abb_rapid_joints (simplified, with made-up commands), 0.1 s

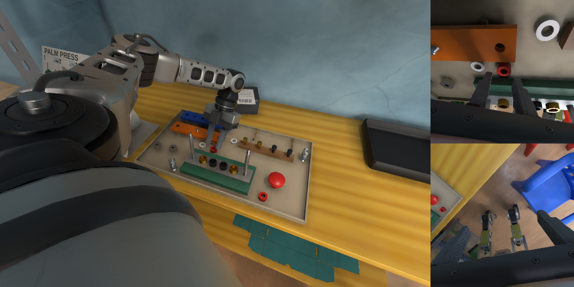R joints 115 31 -91 103 -67 96 -107, 393 -91 332, 0 0 -100, 0 -100 0, 110. L joints 77 63 -102 69 102 -90 19, 372 450 46, -42 -12 -90, 27 -96 0, 34. Torso joints 417. Base. Head 53 45. Camera 89 65 513, 43 57 -70, 80 -60 0
T_ROB_R: MoveAbsJ [114.6,31.0,-91.2,102.7,-66.8,96.4,-107.1], v10, fine, tool0;
T_ROB_R: g_MoveTo 110.0;
T_ROB_L: MoveAbsJ [76.9,63.2,-102.4,68.9,102.2,-90.0,19.0], v10, fine, tool0;
T_ROB_L: g_MoveTo 34.0;
Set_torso [416.6];
Set_base [0.0,0.0,0.0];
Set_head [53.1,44.6];

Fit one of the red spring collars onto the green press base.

T_ROB_R: MoveAbsJ [114.6,31.0,-91.2,102.6,-66.8,96.5,-107.2], v10, fine, tool0;
T_ROB_L: MoveAbsJ [75.8,62.9,-102.3,68.0,102.4,-88.7,18.3], v50, fine, tool0;
Set_base [0.1,0.1,0.0];
